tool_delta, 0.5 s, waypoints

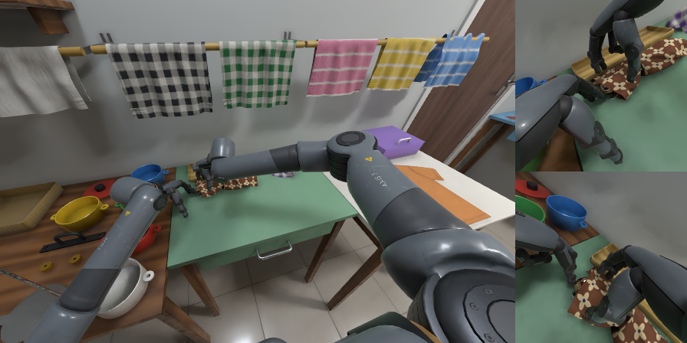R -213 487 515, -16 98 -9, -59 -2 81, 63, tips 16 7 123, 27 87 125, 6 87 124, -13 40 66. L -265 514 436, 33 94 5, 11 2 -99, 95, tips 16 11 123, 28 -97 126, 6 -105 125, -13 -40 67. Base. Head -17 40. Camera 1318, 0 64 77, 100 0 0

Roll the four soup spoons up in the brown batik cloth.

R502501517t500500500i500500500m500500500r500500500 L491500498501503500501t500500500i501494499m500500500r500500500 B500500500
